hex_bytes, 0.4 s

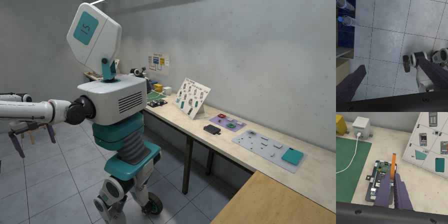R -133 453 1512, 54 68 50, 68 0 -74, 9. L -651 532 676, 0 100 0, 52 0 85, 128. Base. Camera 1446, 1 42 91, 100 -2 0

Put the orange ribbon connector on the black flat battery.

522779AB47E7884838EF5800800800800800800000800800800
